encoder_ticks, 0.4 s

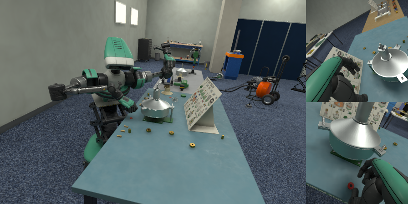R joints 111 56 -81 124 94 -57 29, 472 -30 53, -22 21 -95, 70 71 0, 16, tips 17 25 106, 17 68 107, 6 43 75, -10 40 66, -22 39 60. L joints 154 85 -72 117 108 -97 31, 416 300 312, 13 -13 -98, -97 19 -15, 59, tips 15 -10 125, 24 -84 125, 7 -84 125, -10 -40 66, -22 -39 60. Torso joints 78. Base. Camera 1501 -558 598, -76 53 -37, 54 84 8
3316,2686,1128,3459,3119,1401,2374,16,17,25,106,17,68,107,6,43,75,-10,40,66,-22,39,60,3798,3010,1231,3382,3271,946,2399,59,15,-10,125,24,-84,125,7,-84,125,-10,-40,66,-22,-39,60,78,0,0,2048

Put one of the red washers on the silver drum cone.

3279,2693,1109,3467,3078,1434,2368,16,17,25,106,17,68,107,6,44,75,-11,40,66,-21,40,59,3797,3008,1230,3382,3271,945,2399,59,15,-10,125,24,-84,125,6,-83,125,-10,-40,66,-21,-40,59,78,0,0,2048
